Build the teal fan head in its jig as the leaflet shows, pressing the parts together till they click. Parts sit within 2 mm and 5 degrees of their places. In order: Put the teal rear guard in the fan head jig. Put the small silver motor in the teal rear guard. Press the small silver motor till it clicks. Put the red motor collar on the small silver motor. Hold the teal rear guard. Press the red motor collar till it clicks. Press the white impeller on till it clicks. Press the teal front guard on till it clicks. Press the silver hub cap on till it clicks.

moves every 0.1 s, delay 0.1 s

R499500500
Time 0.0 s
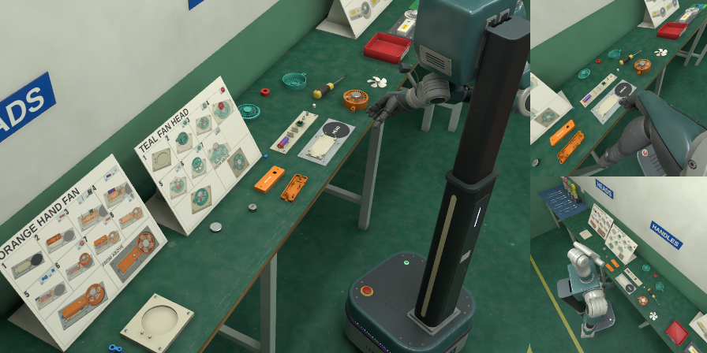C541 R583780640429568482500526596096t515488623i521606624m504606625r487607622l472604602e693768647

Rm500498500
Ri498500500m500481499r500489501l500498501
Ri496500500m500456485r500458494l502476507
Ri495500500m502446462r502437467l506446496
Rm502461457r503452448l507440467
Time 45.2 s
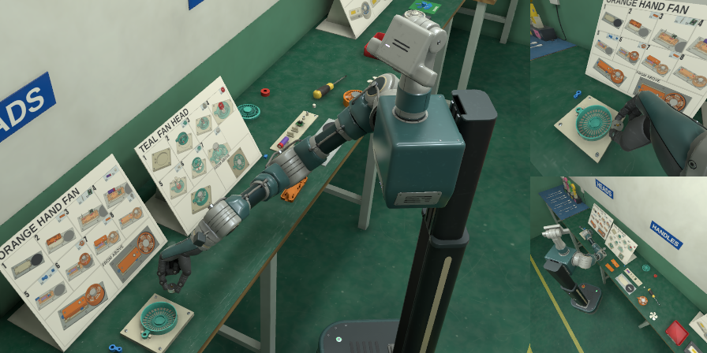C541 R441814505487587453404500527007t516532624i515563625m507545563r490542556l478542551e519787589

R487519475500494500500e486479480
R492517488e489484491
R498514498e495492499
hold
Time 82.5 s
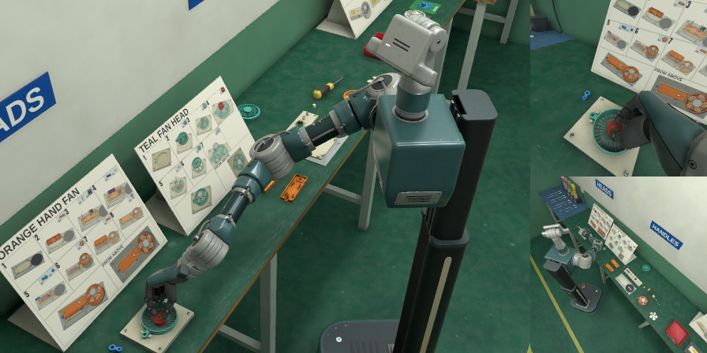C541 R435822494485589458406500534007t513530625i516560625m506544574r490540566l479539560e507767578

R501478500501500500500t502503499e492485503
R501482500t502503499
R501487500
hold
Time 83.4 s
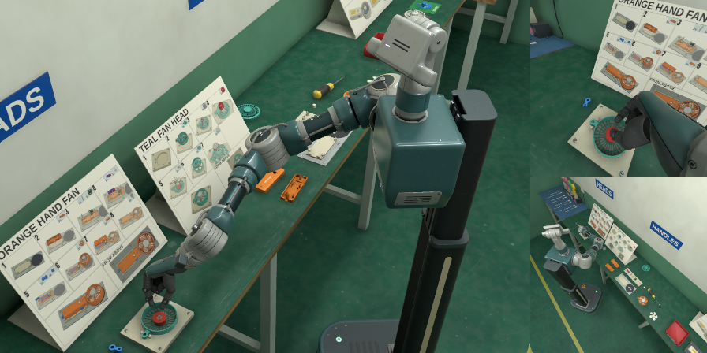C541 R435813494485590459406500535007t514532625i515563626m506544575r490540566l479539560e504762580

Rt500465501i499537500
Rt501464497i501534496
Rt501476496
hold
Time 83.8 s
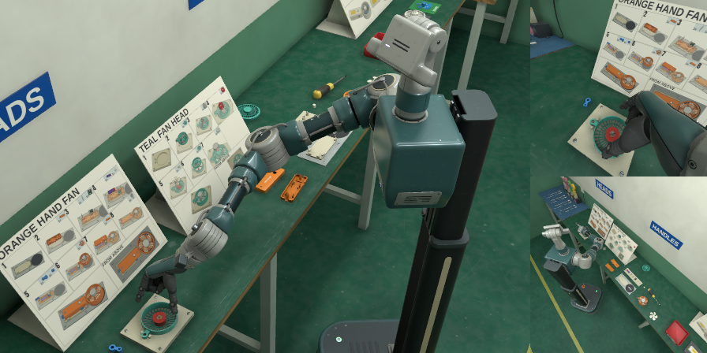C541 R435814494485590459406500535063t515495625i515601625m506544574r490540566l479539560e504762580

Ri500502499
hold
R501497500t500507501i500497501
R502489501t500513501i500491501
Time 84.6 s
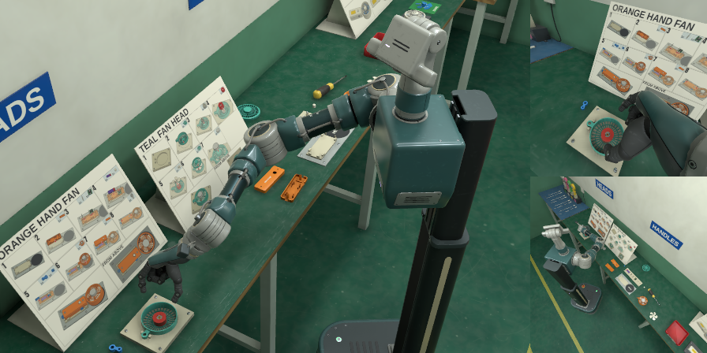C541 R437806499484590459407500537044t516507621i516587622m506544574r490540566l479539560e503760584

R525488551500507500500t501510488i501490488e503500551
R527494554500508500500t501512494i501490495e508505552
R528497554499508500500t500503499i500499500m500500499r500500499e511504551
R528500553499508499500t500500499i500499500m500500499r500501500e514504549
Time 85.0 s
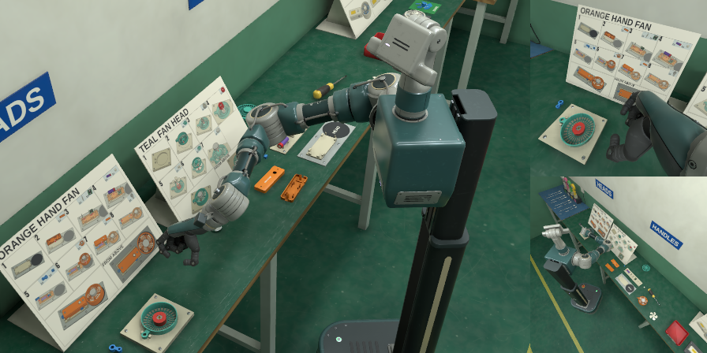C541 R448801522478589460412500547022t517521607i516573608m506544574r490540566l479539560e505760609

R528501553500509499500t500501499i500497499m499500500r500501500e517504547
R527501553500509500500t500503499m500500501r500500501e519503545
R528501553499510501500t500503500e522502545
R528501553499510501500t500504499i500496499m501500500r500500499e525501544
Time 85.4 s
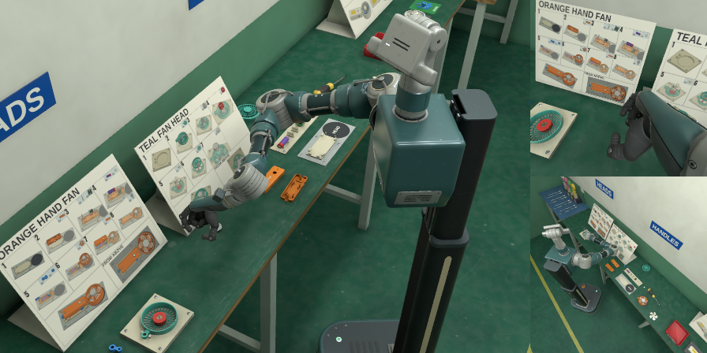C541 R458801541474589462418500557020t517522606i517570607m506544574r490540566l479539560e511761623

R528500553499510500500t501512497i502488496m500500497r500500497l500500498e527498542
R527501553499511500500t501501500i500500501m499500500r500500499l501500500e529496541
R527501553499511501500t500497501m500500501r500500501l500500501e533495541
R528501554499511501500i499506502l500500501e536492541
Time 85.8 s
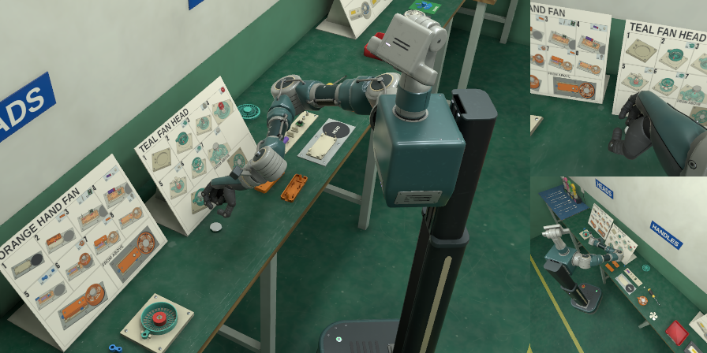C541 R468801563467587464427500568012t517528605i518565607m506543573r490540565l479539559e521761641

R528500553499511501500e538490539
R527500553499512501500e540487537
R527500552499512502500e543484535
R527500552499512502500e545479533
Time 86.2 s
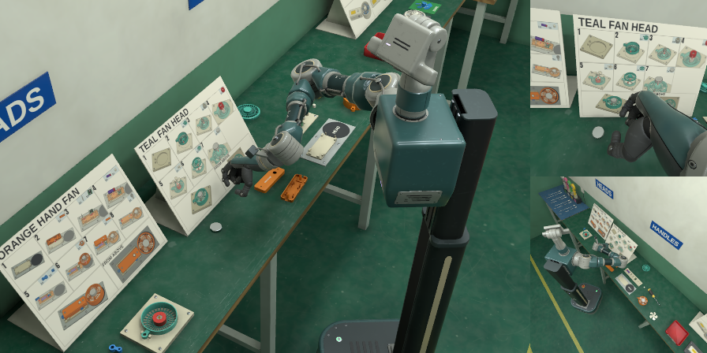C541 R480801588459586469440500580017t517524606i517569608m506544574r490540566l478539560e541755660

R528501552499512502500e546475530
R528500552499513502500
R528500552499513501500
R527499552500512501500
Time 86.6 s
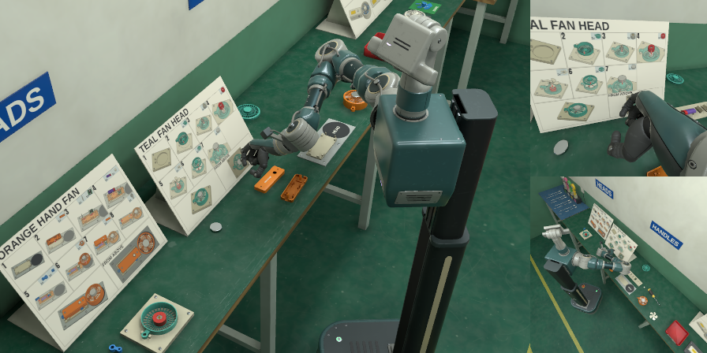C541 R491801610452584475455501589017t517524606i517569608m506544574r490540566l478539560e560745671

R527500552500512501500
R527500552500513501500
R527500552500513501500
R527499552500513501500
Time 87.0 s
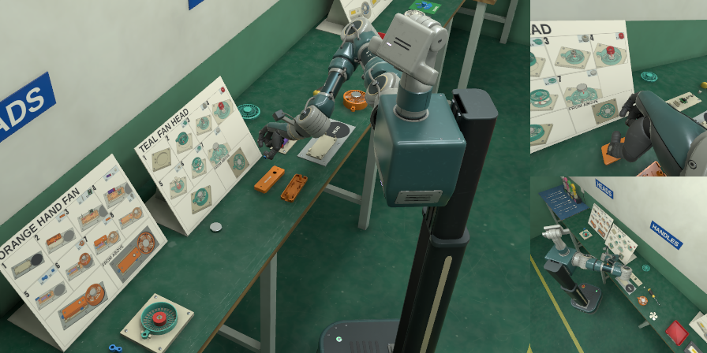C541 R501802629447583483469500595017t517524606i517569608m506544574r490540566l478539560e574733675

R528499551500513501500
R529500551500513500500
R530500550500513500500e533468492
R532499549500513500500
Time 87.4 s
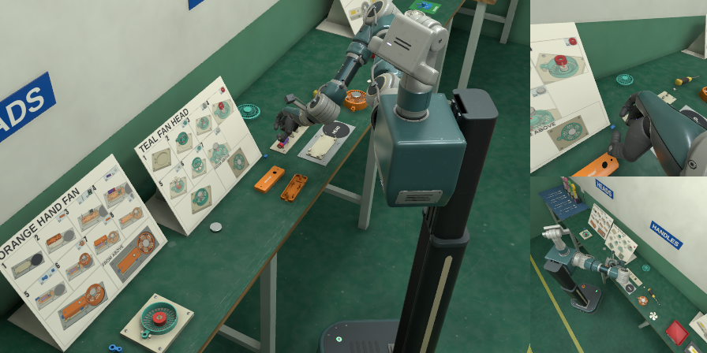C541 R513802653444583493489501599017t517524606i517569608m506544574r490540566l478539560e592714674

R533499548501513500500e533475490
R535499547501513499500e534482488
R535499545500513498500e535487487
R537499544500513498500e538492486
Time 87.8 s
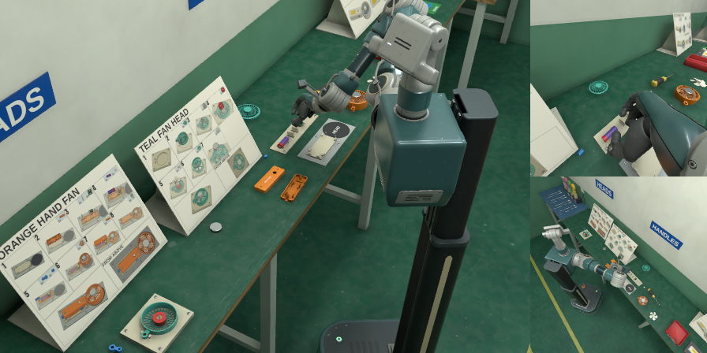C541 R527801673445583503507501600017t517524606i517569608m506544574r490540566l478539560e606706669

R539499544500513498500e541499484
R539499543500512498500e544506482
R540499542500512498500e543511481
R540499541500512498500e539514481
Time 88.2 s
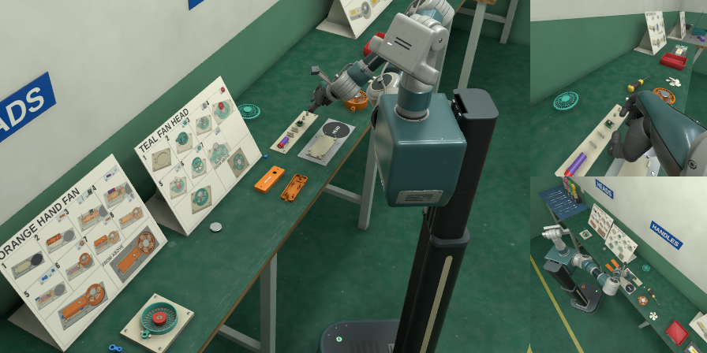C541 R543801692448584513524501597017t517524606i517569608m506544574r490540566l478539560e624707661

R540500541500512498500e529509484
R539500542500512498500e516500489
R539499542499512498500e506494493
R538499542499511498500
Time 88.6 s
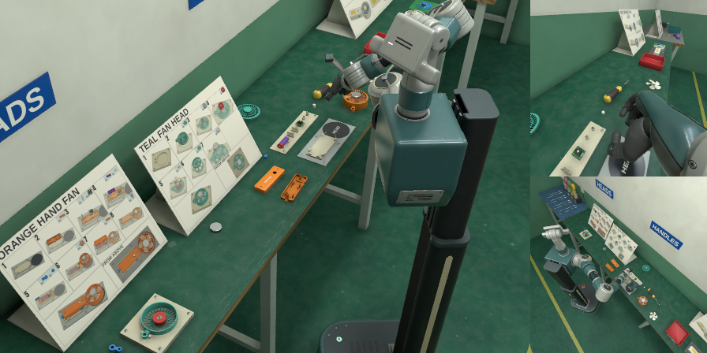C541 R560802709453586520540501592017t517524606i517569608m506544574r490540566l478539560e632708656

R539499542500511498500
R539499542500511498500
R539499542500511498500
R539499542500510498500
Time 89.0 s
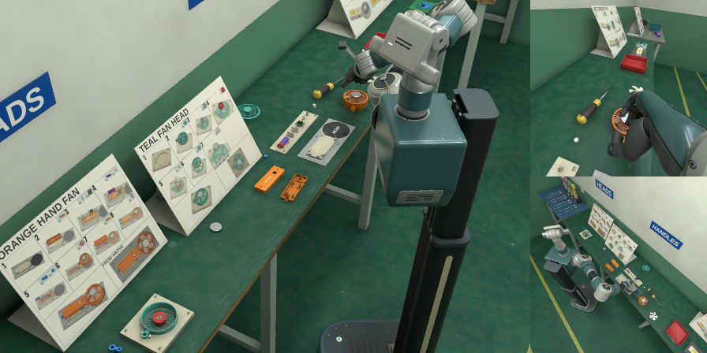C541 R577802727458587526554501584017t517524606i517569608m506544574r490540566l478539560e632706655

R539499542500510499500
R539499542500510499500
R539501542500510499500
R538504542500509499500e476505517
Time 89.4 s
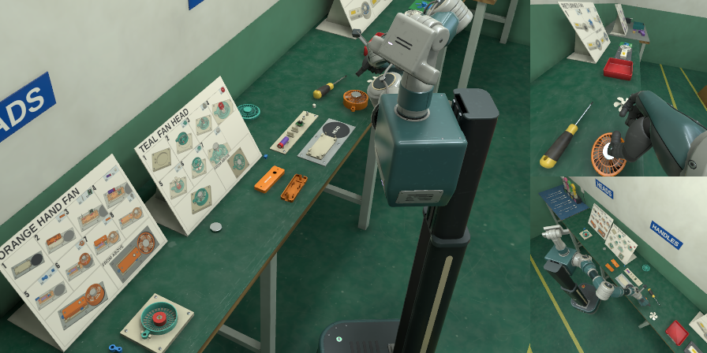C541 R593802745463588531565501576017t517524606i517569608m506544574r490540566l478539560e628706658

R537509541500509499500
R536517539500508499500
R532525534500508499500
R523531525501507499500
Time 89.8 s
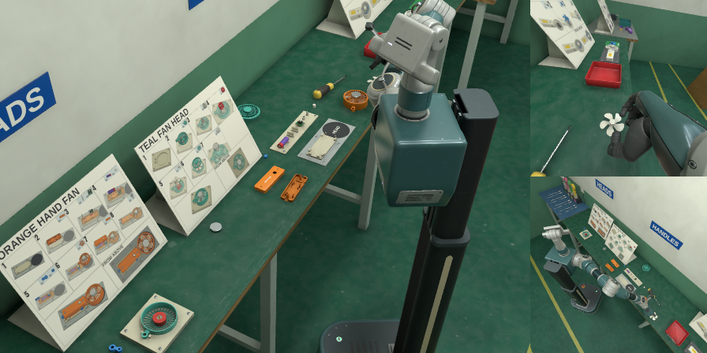C541 R609809761467588534573501568017t517524606i517569608m506544574r490540566l478539560e617712666

R513532516501506499500e481540514
R505526507e491534507
R501517501501502500500e496525504
R499508497e498514502
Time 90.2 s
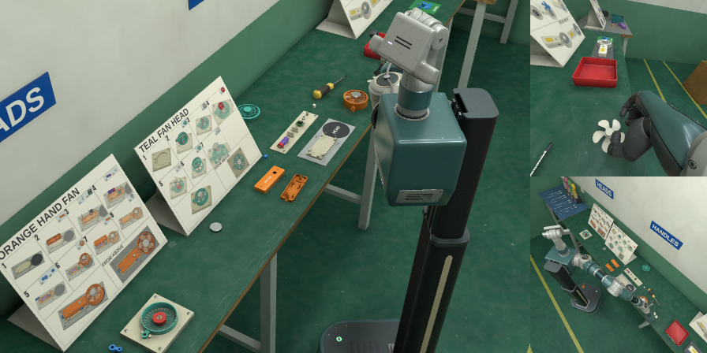C541 R613820767469588536576500565017t517524606i517569608m506544574r490540566l478539560e614724669

R498503496500501499500e497508502
R499500496e496504502
Re498504501
hold
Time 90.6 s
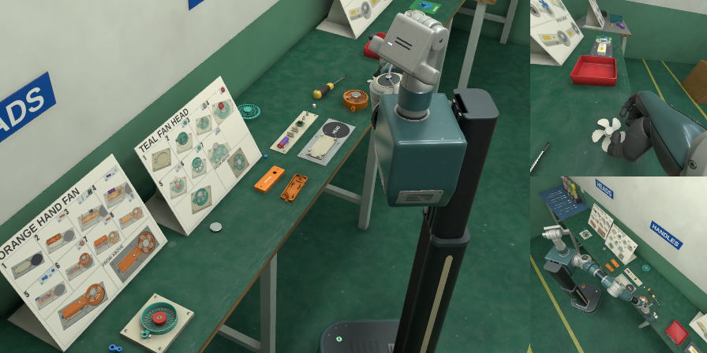C541 R612821766470588536577500564017t517524606i517569608m506544574r490540566l478539560e614725669

hold
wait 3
R498499496
R498499495
R498499495
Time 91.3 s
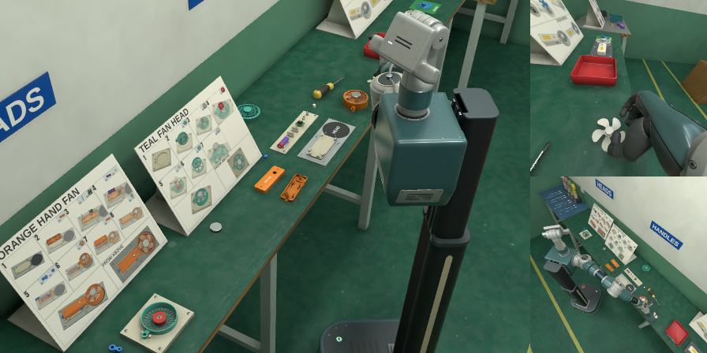C541 R612821766470588536577500564017t517524606i517569608m506544574r490540566l478539560e615725669

hold
hold
R499499497
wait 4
R498503498
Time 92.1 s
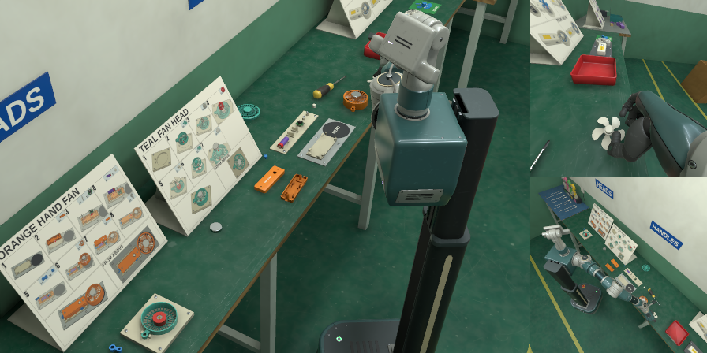C541 R612821766470588536577500564017t517524606i517569608m506544574r490540566l478539560e615725669

R497508500e497514502
R495513502e503527498
R495517503e509538494
R495518503e507542493
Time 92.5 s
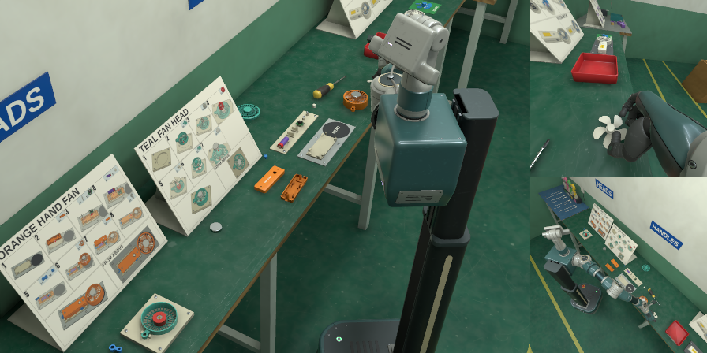C541 R611825767470588536577500564017t517524606i517569608m506544574r490540566l478539560e617734668

R494516503e501539494
R494511502e497531496
R496508501e495523497
hold
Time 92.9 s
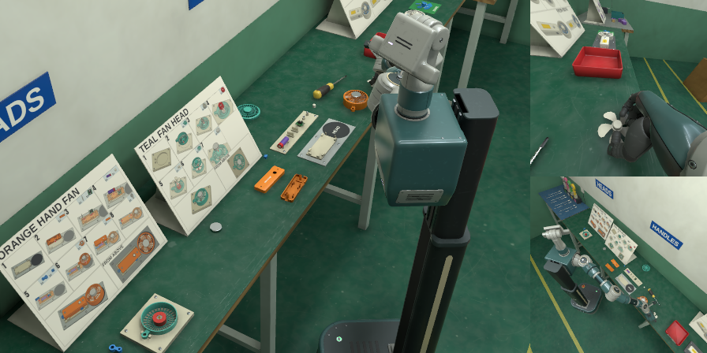C541 R609832769470588536577500564017t517524606i517569608m506544574r490540566l478539560e618746665

hold
hold
hold
hold
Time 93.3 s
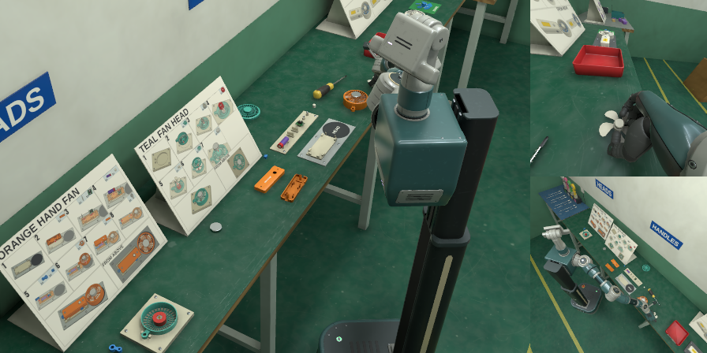C541 R609832769470588536577500564017t517524606i517569608m506544574r490540566l478539560e618746665

Rt501505500i501495500
hold
Ri500495500
Ri500495500
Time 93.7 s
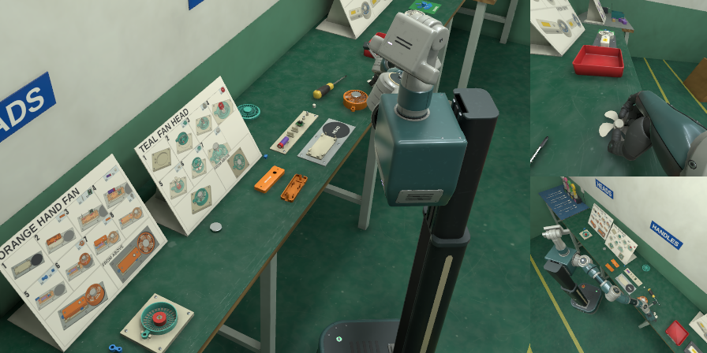C541 R609832769470588536577500564011t518528606i518565608m506544574r490540566l478539560e618746665

Rt500501500i500495500
Rt500502500i501495500
Rt500500499i501498499
Rt500504498i501495497m500500498r500500498l500500498
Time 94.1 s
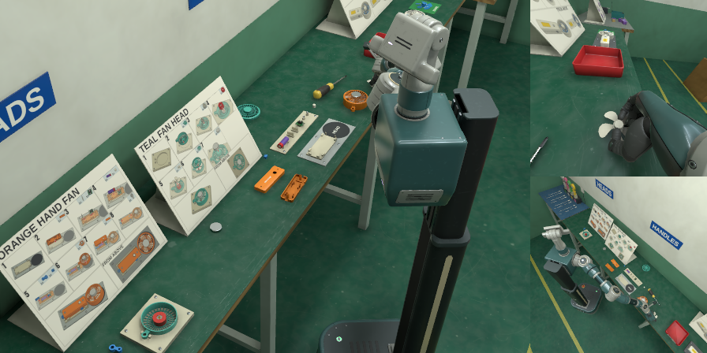C541 R609832769470588536577500564008t518529606i518561609m507544574r490540566l478539560e618746665

Rt500508496i501492495m500500497r500500497l501500497
Ri501491495m500500497r500500497
Rt500507498i501492497m500500497r500500497l501501497
Rt500504499i501495499m500500497r500500497
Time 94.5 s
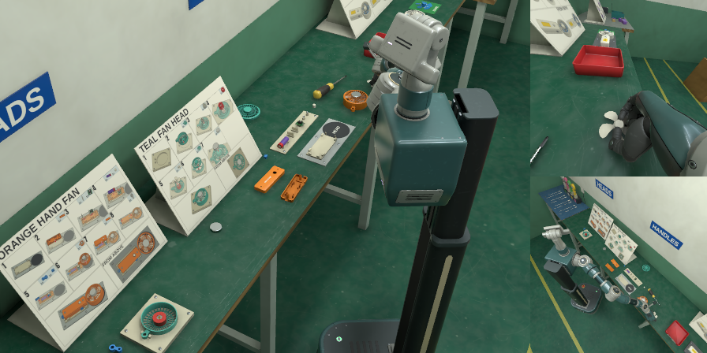C541 R609832769470588536577500564006t518531606i518560607m507544571r490540562l479539556e618746665

R499499497t500503499i501496499m500500497r500500497l500500498
Rm500500497r500500497l500500498
Rm500500497l500500498
R498495497t500504498i501494497m500500497r500501498l500501498
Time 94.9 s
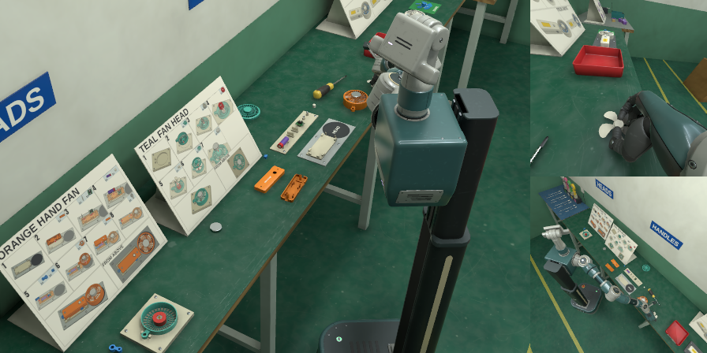C541 R609832769470588536577500564005t518532606i519560608m507544567r490540559l479540553e618746665

R498487497t500505497i501493496m500500497r500501498e505496498
R495477493500499500500t500504498l500501499
R490468484500498501500t500502498i500495497m500501498r499501499l500501499
R480467473500495500500m500501499
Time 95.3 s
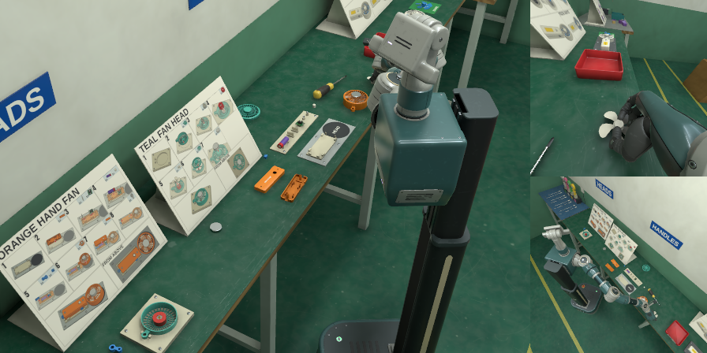C541 R607824767469588536576500565005t518532606i518560608m507544564r490541557l478541552e624739664

R472473463500493500500t500503498i501494497r500501499
R465482457500491500500t500504498i501493497r500501499
R463489454500491501500t500505497i501492496r500501499
R462494453500491501500t501506497i502491496
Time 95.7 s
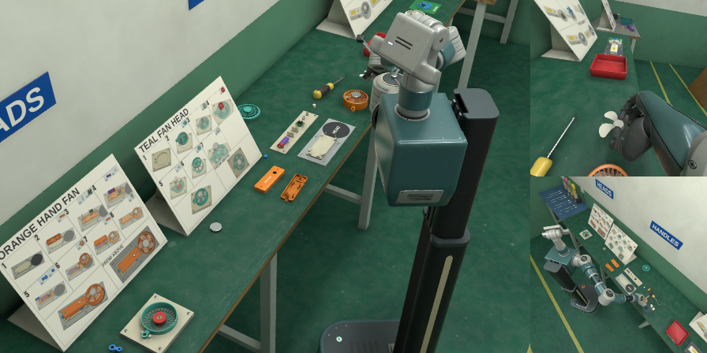C541 R597816753466588534570499572006t518532606i518560608m507545563r490542556l478542551e632732659

R462498452500490501500t501507496i502491495
R461500452500489501500i502490495
R462501453500489501500t500508496
R462501453500489501500
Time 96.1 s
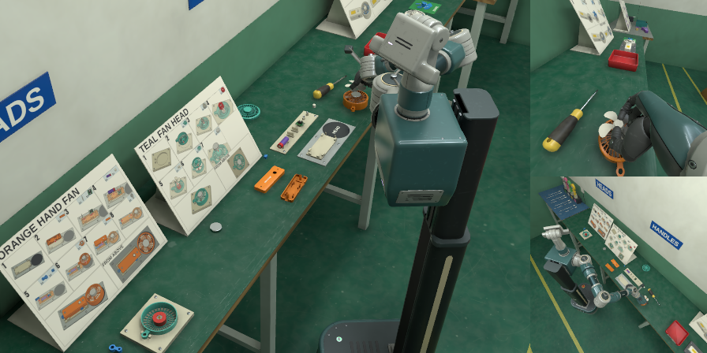C541 R580814732461587529558499581006t518532606i518560608m507545563r490543556l478542551e640731653

R462501453500489502500
R462501453500489502500
R463500453500488502500
R462500453500487502500t500506496i501492495
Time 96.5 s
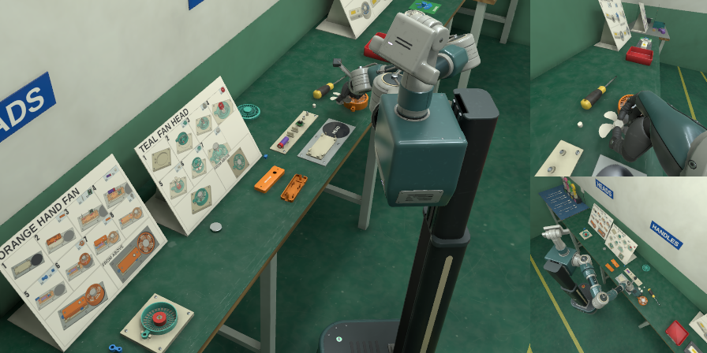C541 R566815716455586523547500588005t518532606i518560608m507545563r490543556l478542551e641733651

R463501454501487502500t500505497i501492496
R462500454501487502500t500502498i501495497
R462500454500487502500
R463500453500487502500
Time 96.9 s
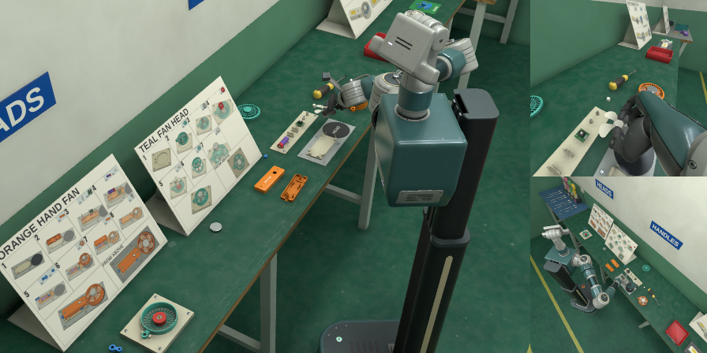C541 R551814697450585516530500595006t518532606i518560608m507545563r490543556l478542551e640736652

R463501454500487502500
R462500454500487502500
R462500454500486502500
R463500454500486502500
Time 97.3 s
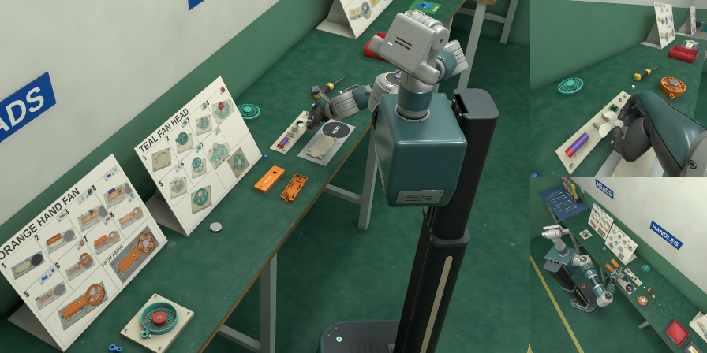C541 R534815676445583505510500600006t518532606i518560608m507545563r490543556l478542551e632742658

R463500454500486502500
R463500455500487501500e461504523
R464500457500487501500e442484532
R465500457500487500500e426470535
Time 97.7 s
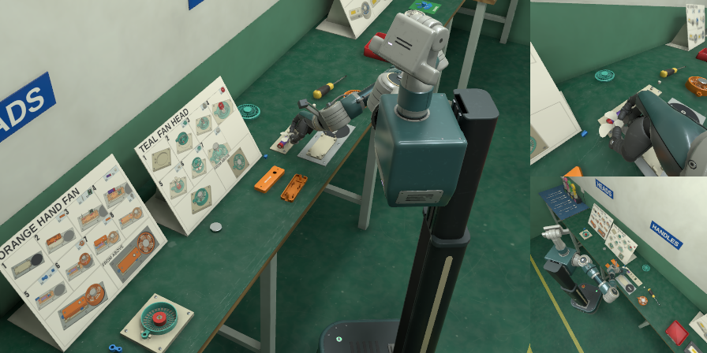C541 R519814658443582495491500600006t518532606i518560608m507545563r490543556l478542551e616742667

R465501454500486500500e418471527
R466500452500486500500e417479517
R467500451500486500500e421485507
R468500449499486499500e428493498
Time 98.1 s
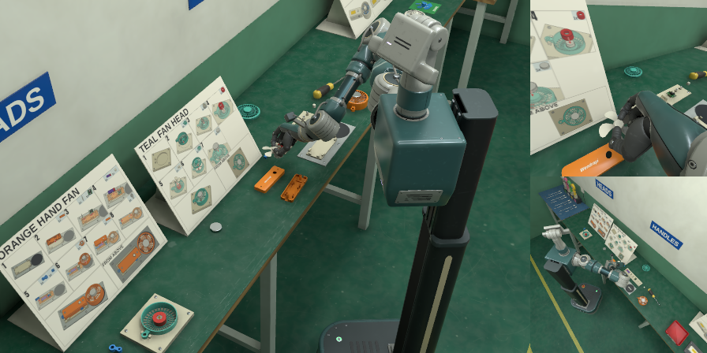C541 R507815641444582485475500597006t518532606i518560608m507545563r490543556l478542551e590734675

R469499448500486499500
R471500447500485499500
R472499447500485499500
R474499447500486499500e472529487
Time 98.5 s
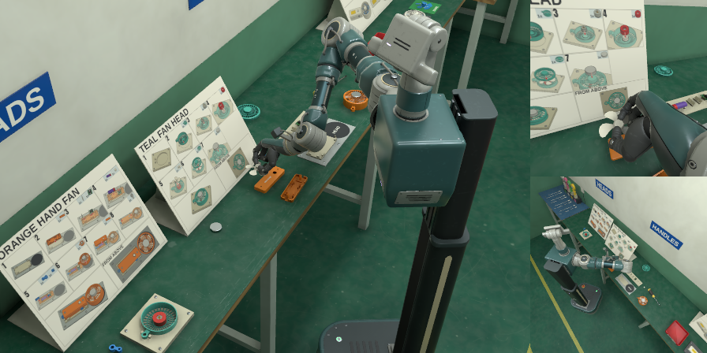C541 R493815617450582473453501588006t518532606i518560608m507545563r490543556l478542551e554732670

R475499446501486499500
R475500444501486499500t499503498i501494497
R473499442501486499500
R474498446501487499500t500502499i501495498e457506473
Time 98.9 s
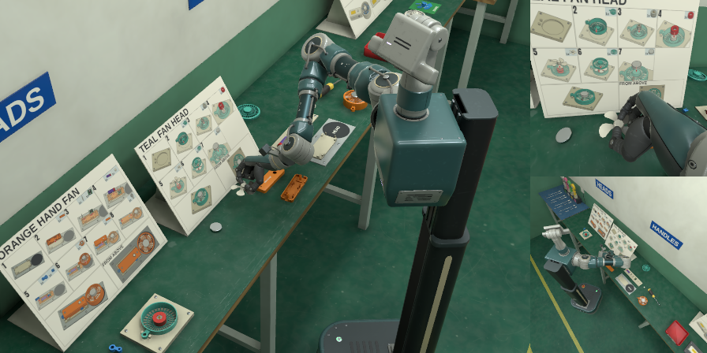C541 R482815595458584466438500578006t518532606i518560608m507545563r490543556l478542551e540742663

R475499446501487499500e459503472
R475499446502487499500e460502468
R475499446502487499500e464502468
R475498446502487499500e466501465
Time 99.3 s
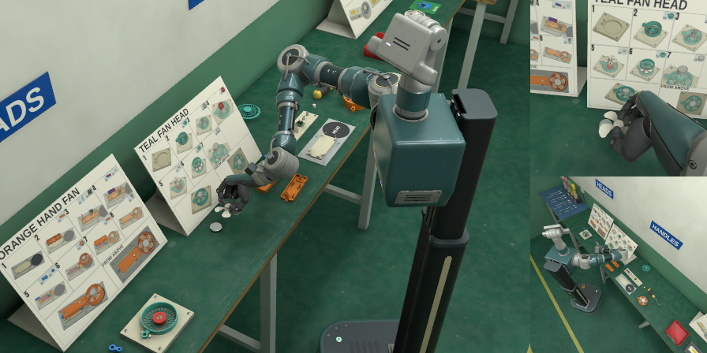C541 R472815573466585461424500566006t518532606i518560608m507545563r490543556l478542551e523744650

R475499446501487499500t500503498i501494497e469500464
R475498446501488499500t500504497i501493496e471499462
R476499446501489499500t500505497i501492496e473499460
R476498446501489499500t500506497e476500459
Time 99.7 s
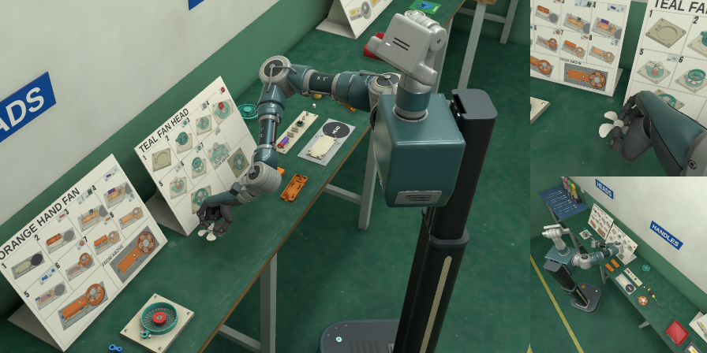C541 R463815554474587457415501553006t518532606i518560608m507545563r490543556l478542551e513744638

R476499446501489500500t500507496i502490495e479500459
R475499446501489500500e481500457
R476499446501489500500e483499455
R475499446501490500500e486501454
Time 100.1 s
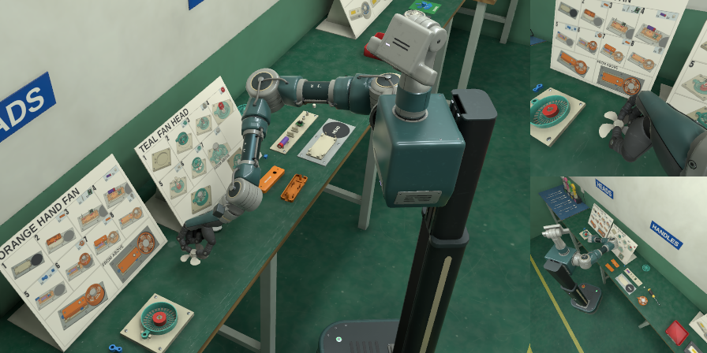C541 R453815532482588455408501540005t518532606i518560608m507545563r490543556l478542551e504744621

R475499446501491501500e489502452
R476501446500491501500e492504451
R476503446500491500500e495505448
R477506449500492500500e499508448
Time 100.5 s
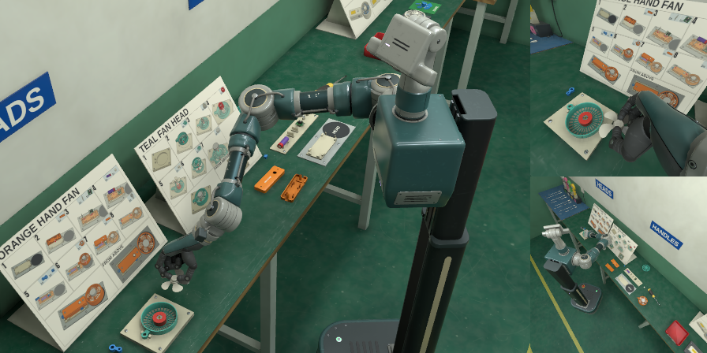C541 R442815510488588454404501527005t518532606i518560608m507545563r490543556l478542551e499744601

R480509455500494501500
R485513466500495501500e507520461
R492515480e509524476
R497514493e507522488
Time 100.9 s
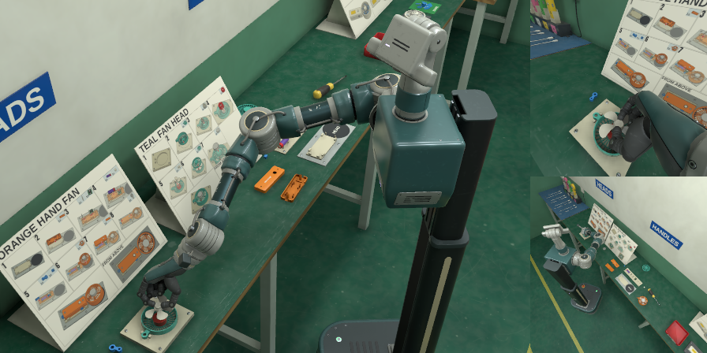C541 R434820492492588453402501518005t518532606i518560608m507545563r490543556l478542551e501751580

Ri502491495e504513496
R500503501t500503498i501494497l500500499
Rt500502498i501495497
Rl501500500
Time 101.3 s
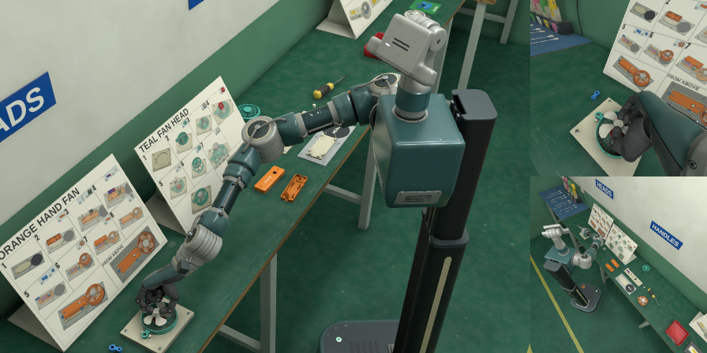C541 R434822492492588453402500518006t518532606i518560608m507545563r490543556l478542551e502754579

hold
Rr500500501
R502500502
R503500503
R502500503
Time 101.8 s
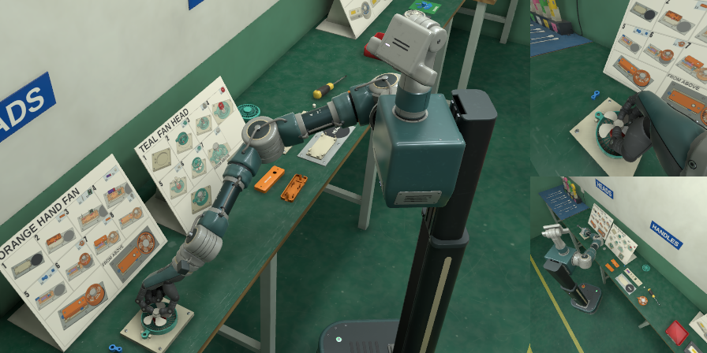C541 R434823493492588453402500518006t518532606i519560608m507545563r490543557l479542551e502754580

hold
hold
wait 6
R502500499
R503502498
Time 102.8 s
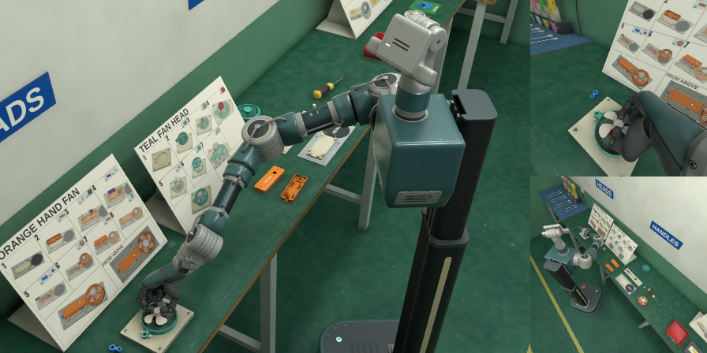C541 R434823493492588453402500518006t518532606i519560608m507545563r490543557l479542551e501754580

R503504498e503510498
R502506499e504513498
R501507501e504512499
R501505500e504510498
